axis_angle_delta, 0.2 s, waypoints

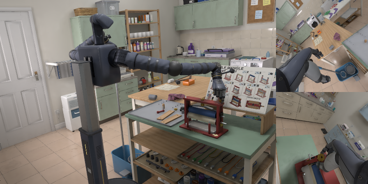R 474 -682 233, 0 -1 -100, -76 -65 1, 18, tips 15 24 125, 15 68 126, 7 44 65, -9 41 57, -22 41 52. L 412 346 511, 0 1 -100, -100 0 0, 75, tips 15 -2 125, 24 -92 125, 6 -92 126, -10 -40 66, -21 -40 59. Base. Camera -815 -1355 701, 63 73 -26, 74 -67 -8

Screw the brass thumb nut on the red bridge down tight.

right position: -0.2 0.0 0.0; rotation: 0.03 0.01 1.00 19.0; gripper: 2.3; thumb: 0.0 -0.3 0.0; index: 0.0 0.5 -0.1; middle: 0.0 -0.1 0.5; ring: -0.1 -0.1 0.4; little: 0.0 -0.1 0.4
left position: -0.2 0.0 0.1; rotation: 0.21 -0.98 0.00 0.1; gripper: 7.5; thumb: 0.0 0.0 0.0; index: 0.0 0.0 0.0; middle: 0.0 0.0 0.0; ring: 0.0 0.0 0.0; little: 0.0 0.0 -0.1
base: 0.0 0.0 0.0
